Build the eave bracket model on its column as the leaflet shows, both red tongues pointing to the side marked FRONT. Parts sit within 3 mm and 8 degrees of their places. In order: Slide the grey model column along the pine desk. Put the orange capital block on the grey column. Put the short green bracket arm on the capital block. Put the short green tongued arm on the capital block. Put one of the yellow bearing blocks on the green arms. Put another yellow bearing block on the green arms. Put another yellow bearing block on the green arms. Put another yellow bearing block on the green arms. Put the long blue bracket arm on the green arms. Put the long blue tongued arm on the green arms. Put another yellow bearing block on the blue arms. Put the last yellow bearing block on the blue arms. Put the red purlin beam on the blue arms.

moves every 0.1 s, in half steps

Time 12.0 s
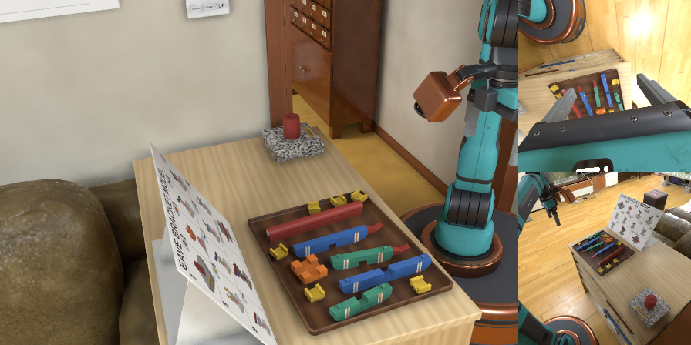C531 R597619455500600500532500405110

R501498503
E510509
E535532
E567561
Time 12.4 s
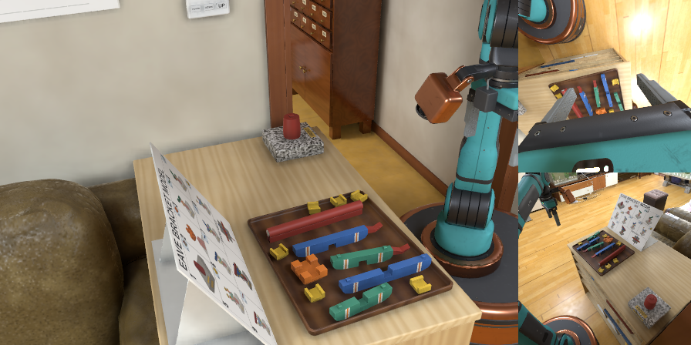C531 R597619455500600500532500405110

E591584
E597589
E581575
E551547
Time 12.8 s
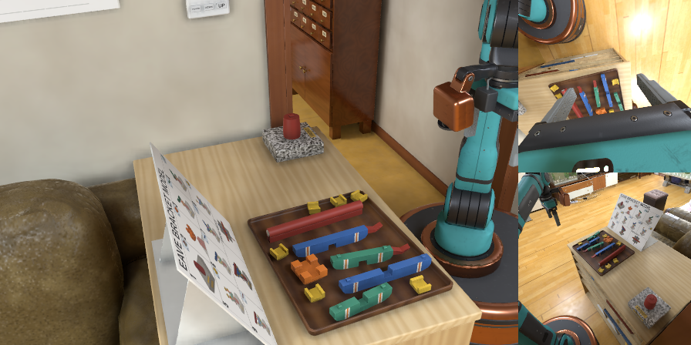C531 R597619455500600500532500405110

hold
hold
hold
hold
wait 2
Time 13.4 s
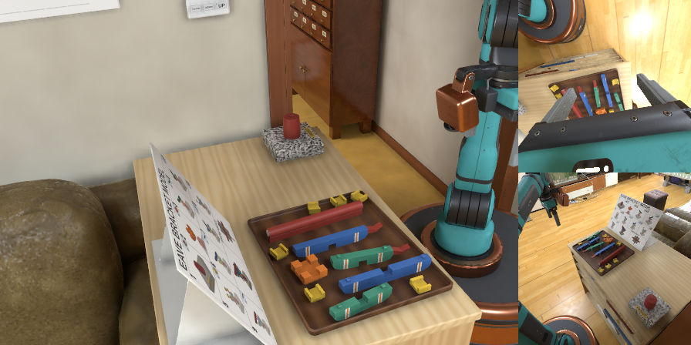C531 R597619455500600500532500405110

R490488524500500500462
R475480548
R455476582
R438480608
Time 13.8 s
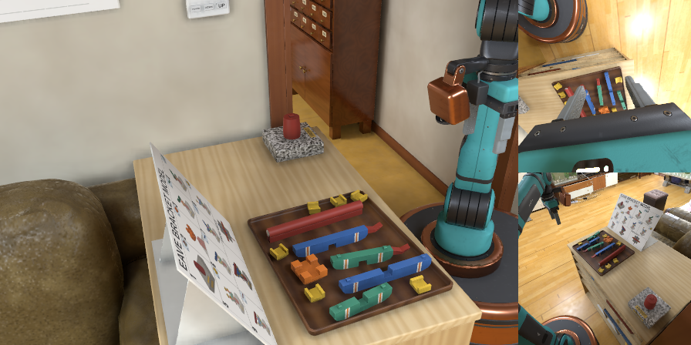C531 R593617461501600500533500405072

R427486627
R418490639499502502500
R416494645
R414496646
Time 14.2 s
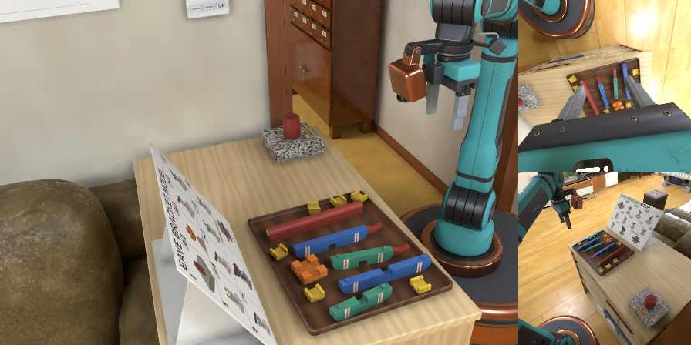C531 R580615483501600499532499405072

R414502648
R414504649
R414508649502502501500
R413508648
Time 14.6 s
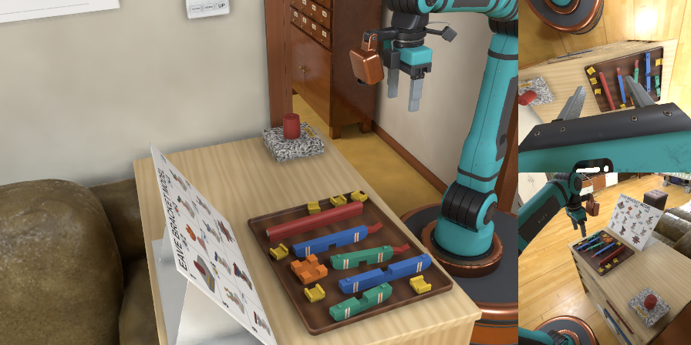C531 R566616507501600499531499405072

R413512648501502503500
R412516646
R415518647501502503500
R415522647
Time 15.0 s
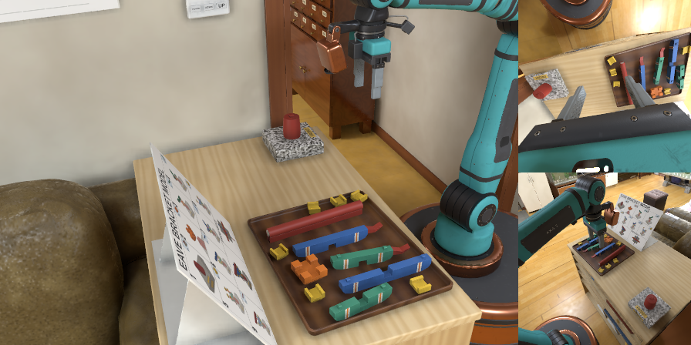C531 R553618528501600499531498405072

R415526647
R414530645503502503500
R415534643
R416540643
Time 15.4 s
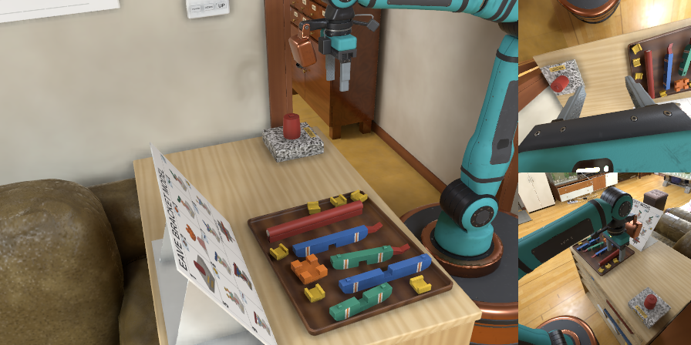C531 R537623554500600499529499404072

R417548642
R417554640502502501500
R419566634
R424576627
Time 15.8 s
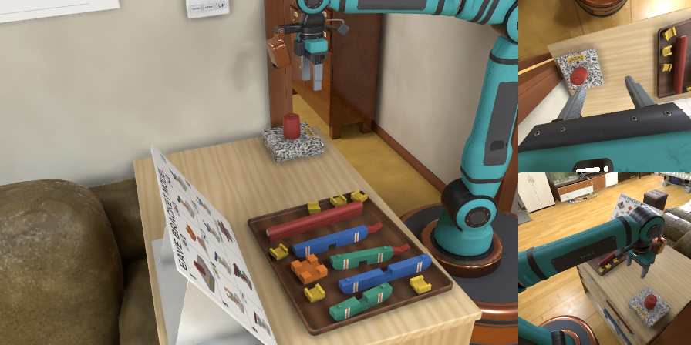C531 R523632577500600499528498404072

R433586612
R447590593
R462588566
R477582543
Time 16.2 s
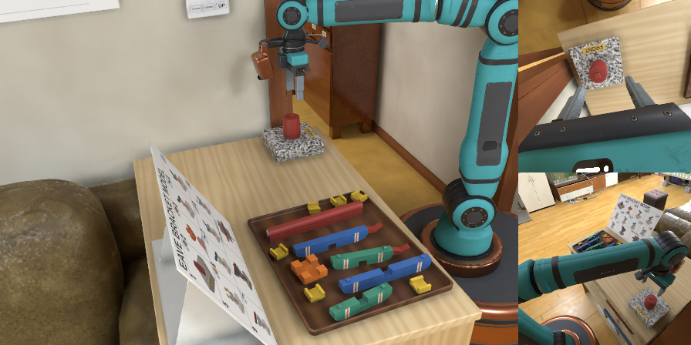C531 R513647594501600499528499404072

R487566523
R495546511
R499524504
hold
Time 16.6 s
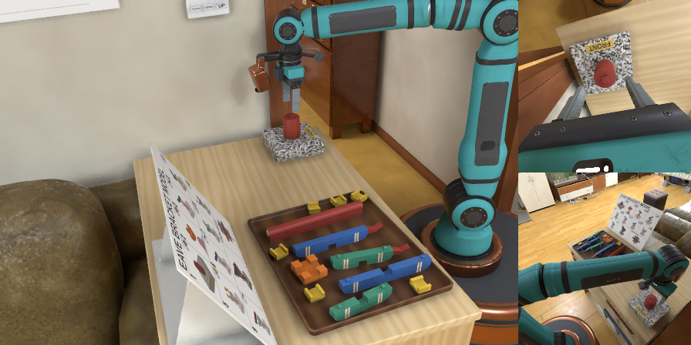C531 R511656597500600499528499404072

hold
hold
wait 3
R504496499
hold
